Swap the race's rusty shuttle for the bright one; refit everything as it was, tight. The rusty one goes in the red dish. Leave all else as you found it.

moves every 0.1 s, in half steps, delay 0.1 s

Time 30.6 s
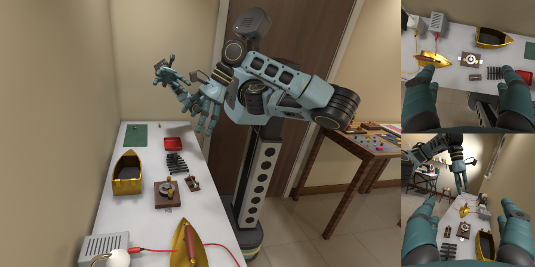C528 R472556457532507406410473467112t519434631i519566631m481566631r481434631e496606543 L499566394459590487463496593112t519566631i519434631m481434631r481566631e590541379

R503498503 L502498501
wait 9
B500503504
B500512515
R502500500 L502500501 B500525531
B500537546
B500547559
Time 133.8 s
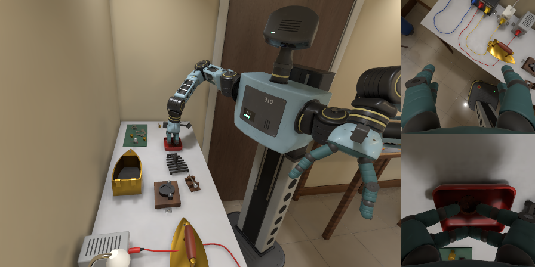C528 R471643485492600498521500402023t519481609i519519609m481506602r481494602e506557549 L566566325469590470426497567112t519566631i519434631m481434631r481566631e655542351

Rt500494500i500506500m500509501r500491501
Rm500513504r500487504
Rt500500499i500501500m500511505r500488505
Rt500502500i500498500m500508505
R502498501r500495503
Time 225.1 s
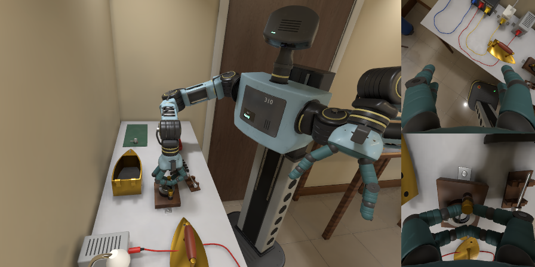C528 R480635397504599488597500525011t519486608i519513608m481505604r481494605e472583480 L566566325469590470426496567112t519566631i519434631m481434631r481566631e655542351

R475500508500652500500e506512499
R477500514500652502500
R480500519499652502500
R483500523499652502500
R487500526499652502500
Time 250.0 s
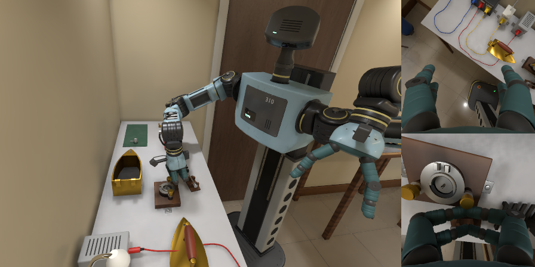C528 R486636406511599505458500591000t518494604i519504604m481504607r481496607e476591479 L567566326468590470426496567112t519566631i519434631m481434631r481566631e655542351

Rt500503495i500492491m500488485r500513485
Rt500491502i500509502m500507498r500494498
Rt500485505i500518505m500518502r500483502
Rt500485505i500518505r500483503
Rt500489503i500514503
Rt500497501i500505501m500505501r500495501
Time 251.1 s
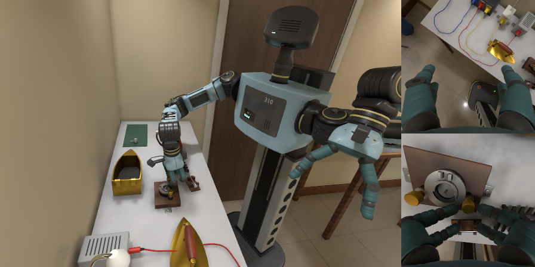C528 R485636405512599506458500591026t518479610i519521609m481521609r481479609e476590478 L567566325469590470426496567112t519566631i519434631m481434631r481566631e655542351

Rm500499500
Rt500501500i500499500m500499500r500501500
hold
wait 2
R493496506500458500500
R485492508500416500500
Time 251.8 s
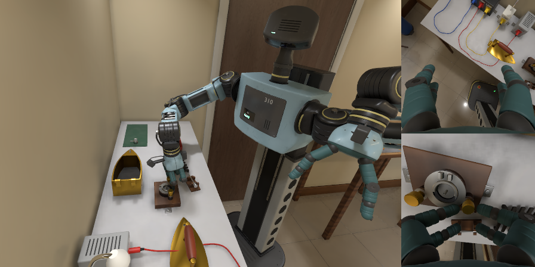C528 R484636405512599506458500591023t518480610i519520609m481520609r481480609e476590478 L566566325469590470426496567112t519566631i519434631m481434631r481566631e655542351

R480492511500382500500
R478496513500368500500
R478498511500366500500e487470497
R478498509500364500500e485466499
R479498505500364498500
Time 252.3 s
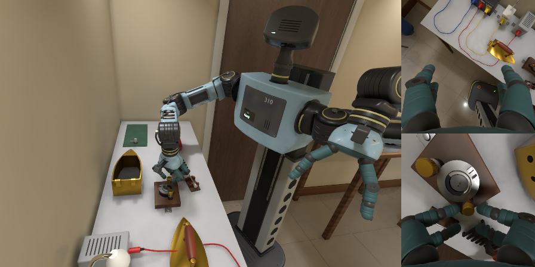C528 R480636407504599513406500533023t518480610i519520609m481520609r481480609e474586476 L566566325469590470426496567112t519566631i519434631m481434631r481566631e655542351

R478498501500362498500
R479500497500362500500
R480500492500364500500
R483500490500364500500
R487498487500370500500
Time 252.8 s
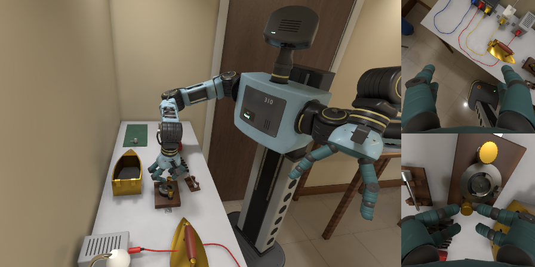C528 R476636406493599511418500443023t518480610i519520609m481520609r481480609e472581476 L566566325469590470426496567112t519566631i519434631m481434631r481566631e655542351

R490498492500404500500e493480506
R495498495t500505500i500495500m500495500r500505500
hold
Rt500505500i500495500m500495500r500505500
Rt500500499i500495500m500495500r500505500
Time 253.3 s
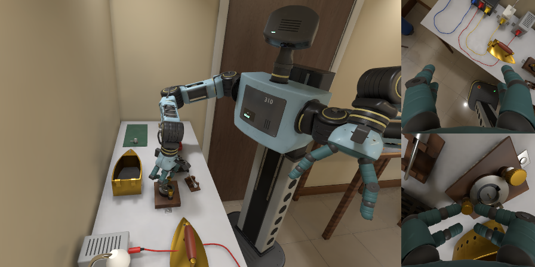C528 R474635404488599506457501410016t518484610i519516609m481516609r481484609e471578477 L566566325469590470426496567112t519566631i519434631m481434631r481566631e655541351

Rt500499499i500495500m500495500r500505500
Ri500501500m500495500r500505500
Ri500501499m500495500r500505500
Rm500495500r500505500
Rm500495500r500505500
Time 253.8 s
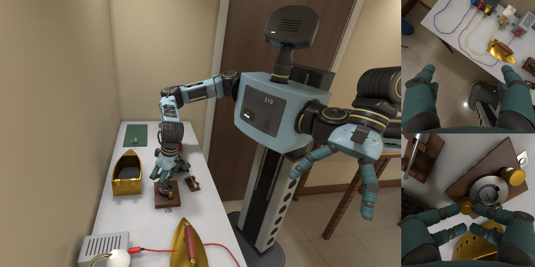C528 R474635404488599506457500410016t518482610i519515609m481509609r481491609e471578477 L566566325469590470426496567112t519566631i519434631m481434631r481566631e655541351

Rt500504497i500494496m500495496r500505496
Rt500513490i500482486m500485485r500515485
Rt500519483i500475474m500478473r500522472
Rt500519481i500475471m500478471r500522470
Rt500519482m500478473r500522472
hold
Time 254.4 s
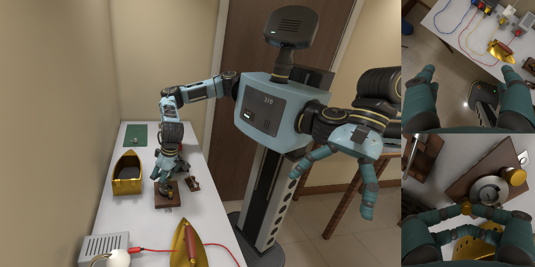C528 R474636404488599506457500410010t518485607i519511607m481504606r481496606e471578477 L566566325469590470426496567112t519566631i519434631m481434631r481566631e655541351

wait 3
R502494501
hold
hold
R503494505498520500500
R506494507498542500500
R507494511500556498500
R509494510500560498500
R507494511500560498500
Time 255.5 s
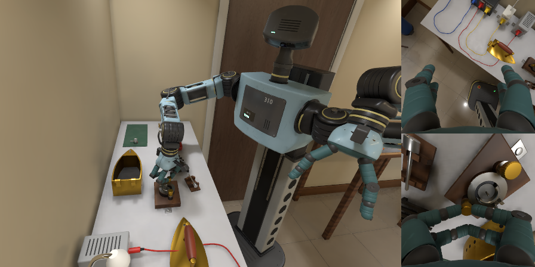C528 R475636405489599508439500420010t518485607i519511607m481504606r481496606e472579477 L566566325469590470426496567112t519566631i519434631m481434631r481566631e655541351

R506494509500556500500
R504496509500546500500
R502496510500536500500t500518485i500476470
R500496510500526498500
R498496511500522498500
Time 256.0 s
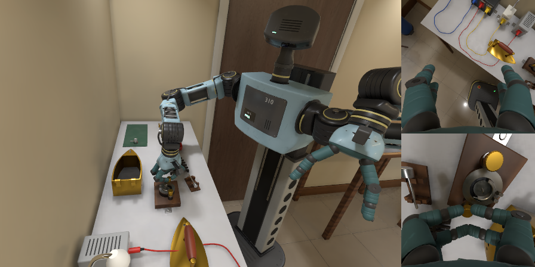C528 R477635405492599511417500444008t518487606i519511608m481504606r481496606e472581476 L567566325469590470426496567112t519566631i519434631m481434631r481566631e655541351

R498496511498520500500
R498496511498520500500
R498498511498520500500
R498498511500520500500t500516487i500476469
R500498510500520500500
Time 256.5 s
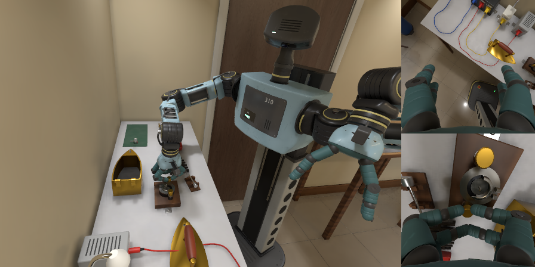C528 R477635406494599512410500456008t518487606i519511608m481504606r481496606e473581476 L567566325469590470426496567112t519566631i519434631m481434631r481566631e655541351

R500498510500520500500e497494503
R501498512498520499500e497496505
R501498512498522499500
R503498514498532500500
R503498514500540500500
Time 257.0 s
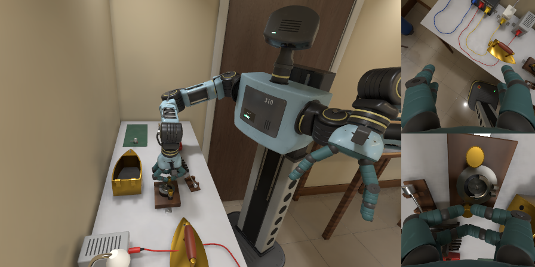C528 R478635406496599513405500468007t518487606i519511608m481504606r481496606e473581476 L566566325469590470426496567112t519566631i519434631m481434631r481566631e655542351

R503498514500540500500i500476468
R503498514500534500500t500516485i500476470
R504498516498526500500
R504498516498522500500
R504498516498520500500
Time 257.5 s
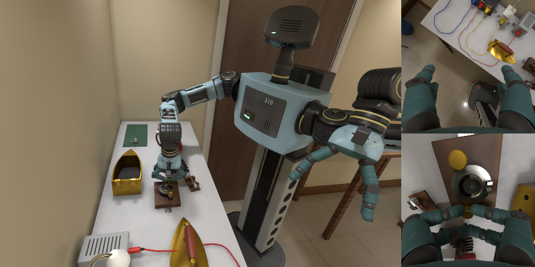C528 R478635405499599513400500491006t518488606i519511608m481504606r481496606e473583475 L566566324469590470426496567112t519566631i519434631m481434631r481566631e655542351

R504498518500522500500
R506498517500532500500
R508498517500540498500
R508498517498540499500
R508498519498532500500
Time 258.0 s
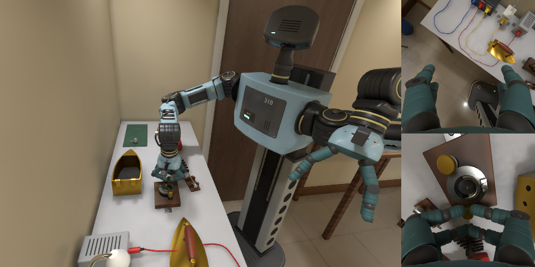C528 R479635405501599513401500511004t518489605i519510608m481504606r481496606e474584475 L566566324469590470426496567112t519566631i519434631m481434631r481566631e655542351

R508498519498524500500
R508496519500520500500
R509496521500520500500
R511496520500520500500
R513496520498530500500
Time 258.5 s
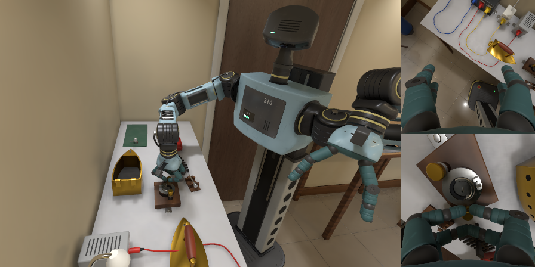C528 R479635405504599513404500528002t518490605i519509607m481504606r481496606e474585475 L566566324469590470426496567112t519566631i519434631m481434631r481566631e656542351

R514496517498540500500
R516496517498550500500t500514487i500477471m500476473r500524472
R518496516498554500500e502508508
R522496515498556500500t500514487i500478472m500476471r500524471e502508508
R524496515498556500500t500512488i500479474m500475469r500525469
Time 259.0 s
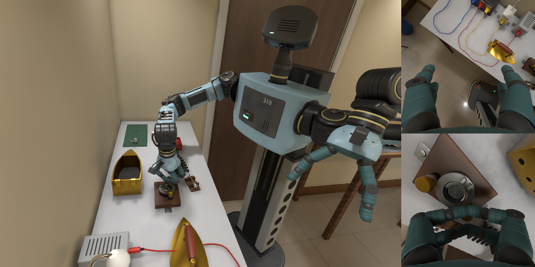C528 R479635404507599511417500556000t519494604i519504606m481504607r481496607e475586476 L565566324469590470426496567112t519566631i519434631m481434631r481566631e656542352

R526496513498556500500t500512489
R526496513498552500500r500525468
R524496513498536500500
R524496515498520500500
R522496515
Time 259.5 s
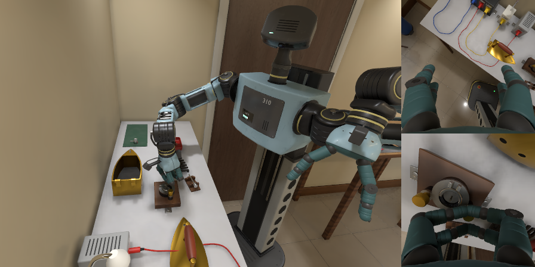C528 R480635403511599508441500581000t519495604i519503606m481504608r481496608e475588476 L565566324469590470426496567112t519566631i519434631m481434631r481566631e656542352

hold
hold
R506496507498500500500
hold
hold
hold
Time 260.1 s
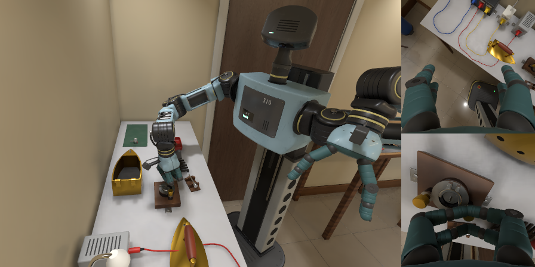C528 R480635403512599507443501582000t519495604i519503606m481504608r481496608e476588476 L566566325469590470426496567112t519566631i519434631m481434631r481566631e656542352

hold
R501498504500500500500
Rm500476468r500524467
Rt500511488i500481474m500477468
Rr500523467
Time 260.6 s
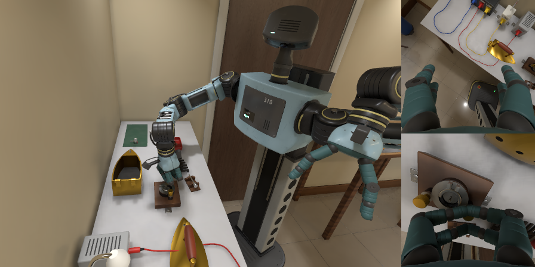C528 R480635403512599507444501583000t519494604i519503606m481504608r481496608e476588476 L566566325469590470426496567112t519566631i519434631m481434631r481566631e656542351

R500502502t500510488i500482474m500478468r500522467
R500500502500500500500t500509488i500483474m500479468
Ri500484475m500480469r500521468
Rt500508488r500520468
Ri500485476m500481470r500519469
Rt500507488i500486476m500482471r500518470
Rt500504490i500490481m500485476r500515476
Rt500494498i500503495m500499493r500501493
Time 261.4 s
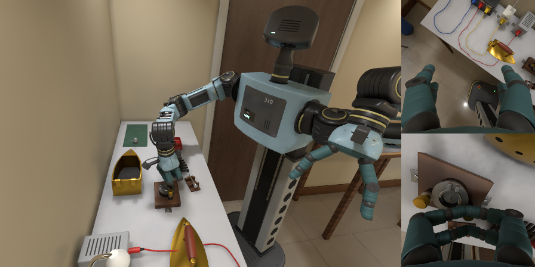C528 R480635403512599508444501583000t519493604i519503604m481504605r481496605e476588475 L566566325469590470426496567112t519566631i519434631m481434631r481566631e655542351

Rt500484503i500520505m500517504r500483504
Rt500482504i500525508m500523507r500478507
Rt500489502i500520508m500518507r500482507
Rt500497501i500509503m500509503r500491503
Rt500501501i500501501m500501501r500498501
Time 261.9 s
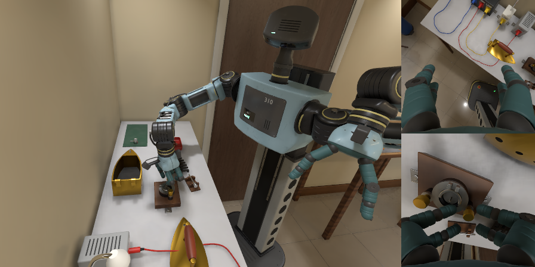C528 R480635403512599508444501583030t519476608i519522608m481522608r481478608e476588475 L566566325469590470426496567112t519566631i519434631m481434631r481566631e655542351

Rr500501500
Rt500502500i500498500m500498500r500502500
Rt500502500i500498500m500498500r500503500
Rt500502500i500498500m500498500
Ri500498500
Rt500501500m500499500r500501500
Rt500501500m500499500r500501500
R500500502499498502500i500499500
R501500504499496502500t500501500r500501500
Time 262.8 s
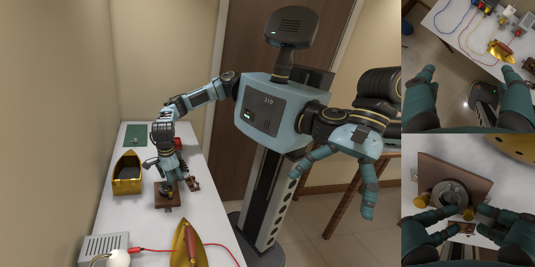C528 R480635403512599508444501583026t519479609i519521609m481521609r481479609e476588475 L566566325469590470426496567112t519566631i519434631m481434631r481566631e655542351

Rt500501500i500499500m500499500r500501500
hold
R500500502
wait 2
R507500513500460500500
R510500524500418502500
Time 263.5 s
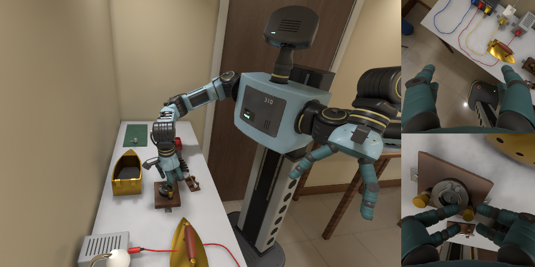C528 R480635403511599507442500582023t519480609i519520609m481520608r481480609e476588475 L566566325469590470426496567112t519566631i519434631m481434631r481566631e655542351

R506500527500386502500
R495498522500374500500
R486498511500370500500
R481500506500376500500e487472499
R484498504500408500500
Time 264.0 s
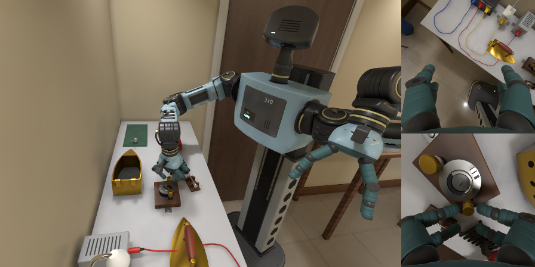C528 R480635407503599513404500526023t519480609i519520609m481520608r481480609e474586476 L566566325469590470426496567112t519566631i519434631m481434631r481566631e655542351

Rt500505500i500495500m500496500r500505500
hold
Rt500505500i500495500m500496500r500505500
Rt500499500i500495500m500496501r500505500
Ri500500501m500496501r500505500
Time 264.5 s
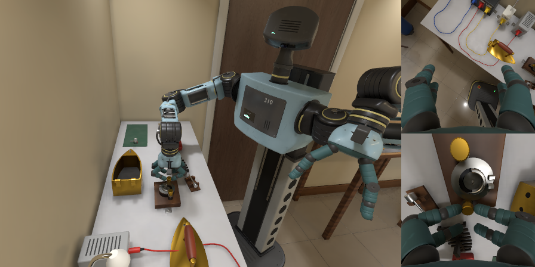C528 R478635407498599513401500487015t519484609i519516609m481517608r481485609e473583476 L566566325469590470426496567112t519566631i519434631m481434631r481566631e655542351

Ri500501500m500495501r500505501
Rm500495500r500505501
Rm500495500r500505500
Rm500495500r500505500
Rm500495500r500504500
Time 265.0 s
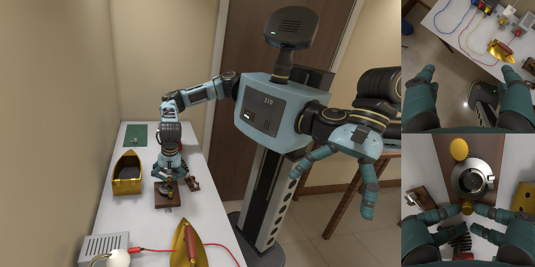C528 R478635407498599513401500487017t519483609i519516609m481510609r481492610e473583476 L566566325469590470426496567112t519566631i519434631m481434631r481566631e655542351

R500500502t500504497i500493496m500494496r500506496
Rt500513490i500481485m500484484r500516484
Rt500501500i500497499m500497498r500503498
Rt500508494i500487490m500486488r500514488
Rt500515487i500478478m500478476r500521476
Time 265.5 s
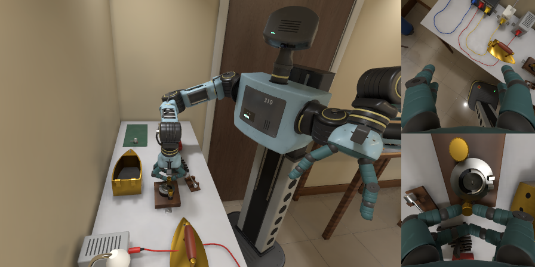C528 R478635407498599513401500487013t519484608i519513608m481506608r481495608e473583476 L566566325469590470426496567112t519566631i519434631m481434631r481566631e655542351

Rt500519482i500475470m500475468r500524468
Rr500524468
Rt500518484i500476471
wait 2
R505496503500516500500
R507496504500534500500
R509498504500548500500
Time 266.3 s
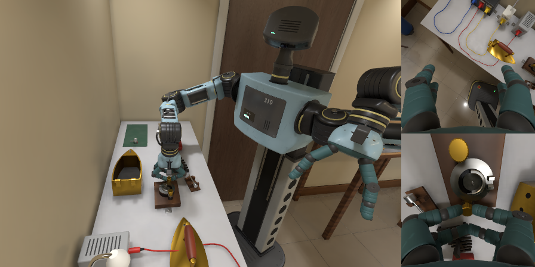C528 R478636407498599513401500488010t519486607i519512607m481505608r481496608e473583476 L566566325469590470426496567112t519566631i519434631m481434631r481566631e655542351

R511498504498554500500
R511498504498558500500
R512498506498558500500
R512498506500558498500t500516486
R512498506500558500500
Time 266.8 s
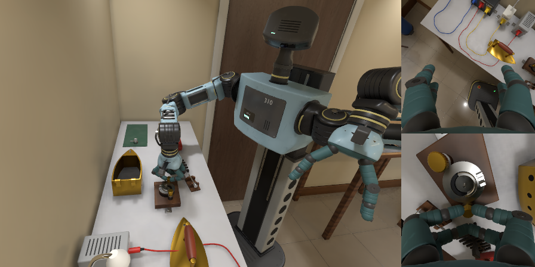C528 R480636406503599513403500523008t519488606i519512607m481505608r481496608e474585476 L566566325469590470426496567112t519566631i519434631m481434631r481566631e655542351

R514496505500558500500
R514496505498556500500
R514496507498546500500e501504506
R512496507498534500500
R503496505500500500500
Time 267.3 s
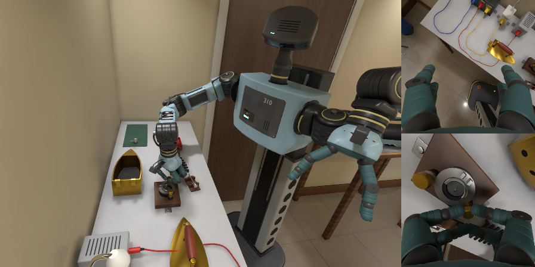C528 R481636405508599511418500558007t518488606i519511607m481505608r481496608e475588476 L566566325469590470426496567112t519566631i519434631m481434631r481566631e655542351

hold
hold
Rt500516485i500476471m500475468r500525467
hold
hold
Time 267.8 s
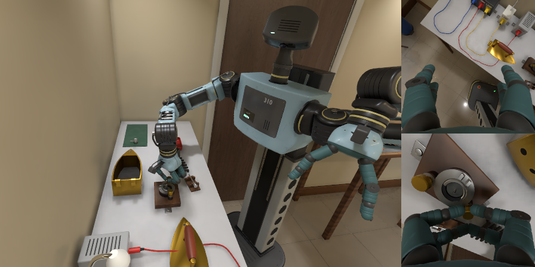C528 R481636405509599512418500558006t518488606i519510607m481505608r481496608e475587475 L566566325469590470426496567112t519566631i519434631m481434631r481566631e656542351

R511496510497514503500
R520496514497536505500
R522494515497544505500
hold
R521494518
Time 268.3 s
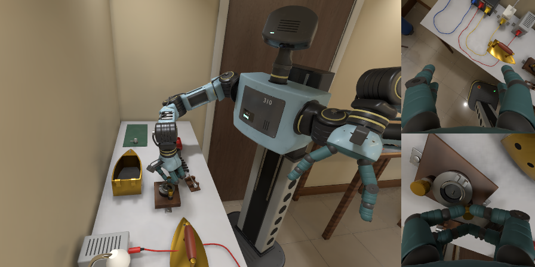C528 R481636405509599509427500568005t518489606i519509607m481505608r481496608e475588477 L566566324469590470426496567112t519566631i519434631m481434631r481566631e656542351

R519494518499506502500
hold
hold
R506496507498500500500
hold
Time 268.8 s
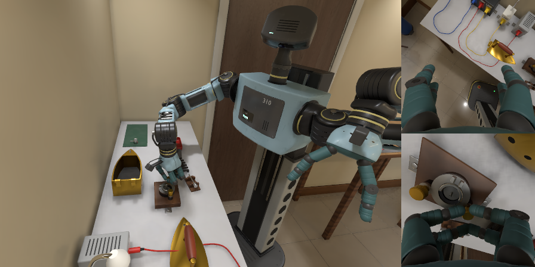C528 R481636404510599508432501573004t518489606i519509607m481505608r481496608e475588477 L566566324469590470426496567112t519566631i519434631m481434631r481566631e656542352

R506496507499500502500
hold
R501498504500500500500
hold
Rm500476468r500524467
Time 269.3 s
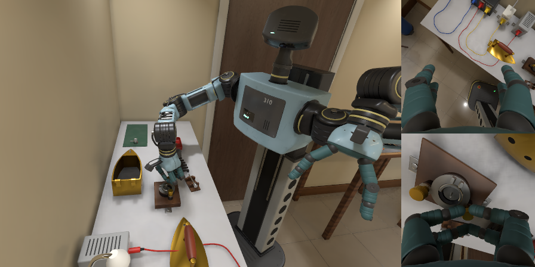C528 R481636404511599509432501573003t518489605i519508607m481505608r481496608e476588476 L566566325469590470426496567112t519566631i519434631m481434631r481566631e656542351

Rt500512488i500483478r500523467
Rm500477467
R503498503500500500500t500511488i500484478r500522467
Rt500510488m500478468r500521468
Rt500509488i500485478m500479468r500520468
